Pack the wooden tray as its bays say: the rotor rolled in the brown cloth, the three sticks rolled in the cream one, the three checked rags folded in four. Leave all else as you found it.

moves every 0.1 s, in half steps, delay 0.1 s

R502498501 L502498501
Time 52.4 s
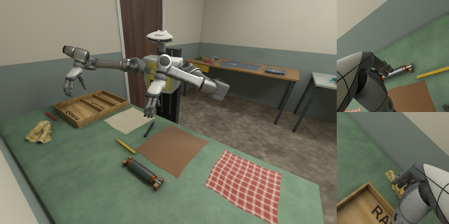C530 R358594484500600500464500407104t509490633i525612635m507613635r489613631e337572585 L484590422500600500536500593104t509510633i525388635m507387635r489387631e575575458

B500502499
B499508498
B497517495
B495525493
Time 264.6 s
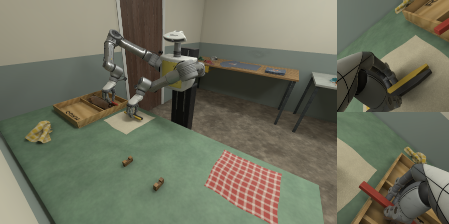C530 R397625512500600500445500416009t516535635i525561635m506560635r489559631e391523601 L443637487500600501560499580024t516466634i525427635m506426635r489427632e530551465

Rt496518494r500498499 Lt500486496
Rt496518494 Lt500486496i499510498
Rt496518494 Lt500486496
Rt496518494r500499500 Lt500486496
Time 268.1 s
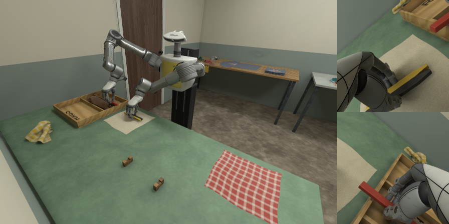C530 R397625512500600500445500416009t516535635i525561635m506560635r489559631e391523601 L442639487501600501562499578024t516466633i525426636m506426635r489427632e529552465

Rt496519494 L502506501t500486496r500503499
Rt496519494 L502506501t500486496
Rt496519494 L503502500499502502500t500486496
Rt496519494 Lt501488497m500504499r500504499
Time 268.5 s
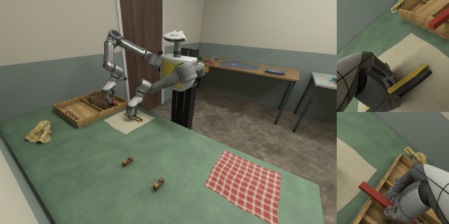C530 R397625512500600500445500416009t516535635i525561635m506560635r489559631e391523601 L442641487501600501562499578024t516466634i525427636m506426635r489427632e529554465

Rt496519494 L503500500500500500500t501488497
Rt496519494 Lt501488497
Rt496519494 L502498501t501487496m500504498
Rt496519494 Lt501486496i499510497
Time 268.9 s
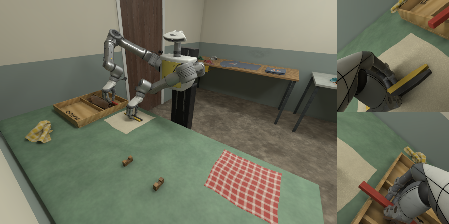C530 R397625512500600500445500416009t516535635i525561635m506560635r489559631e391523601 L442641487500600500563499578024t516467634i525427636m506427635r489428632e529554465

Rt496519494 Lt501486496m500503499
Rt496519494 Lt501486496
Rt496519494 Lt501486496
Rt496519494 Lt501487496i500509498
Rt496519494 Lt500494498i500504499m500502499r500501500
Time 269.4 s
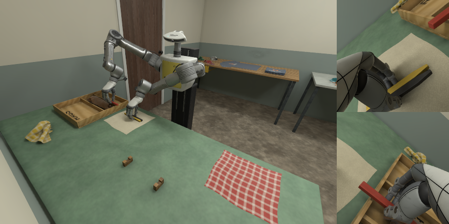C530 R397625512500600500445500416009t516535635i525561635m506560635r489559631e391523601 L442641487500600500563499578024t516467634i525428635m506427635r489428632e529554465

Rt496519494 Lt500499500i499500500m500499500r500499500
Rt496519494 Lt500501500i499499500
Rt496519494r500499500 Li500499500m500499500r500499500
Rt496519494 Li500499500m500499500r500499500
